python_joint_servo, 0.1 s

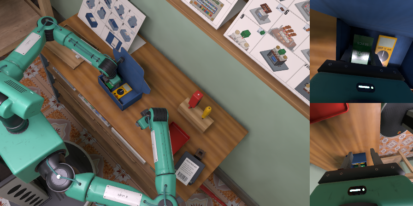R joints 99 59 -94 115 -73 75 -35, 518 -215 130, 0 34 -94, -100 0 0, 56. L joints 83 31 -88 108 70 -90 76, 576 92 27, 22 6 -97, -1 -100 -6, 54. Torso joints 539. Base. Camera 79 -548 1446, 37 25 -89, 75 -65 13
right.servo_j([1.732, 1.026, -1.632, 2.007, -1.266, 1.313, -0.616])
right.gripper.move(0.056)
left.servo_j([1.442, 0.535, -1.540, 1.877, 1.220, -1.574, 1.325])
left.gripper.move(0.054)
torso.move(0.539)
base.move(0.000, 0.000, 0.000)

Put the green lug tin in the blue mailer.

left.servo_j([1.430, 0.533, -1.546, 1.874, 1.208, -1.567, 1.326])
left.gripper.move(0.069)
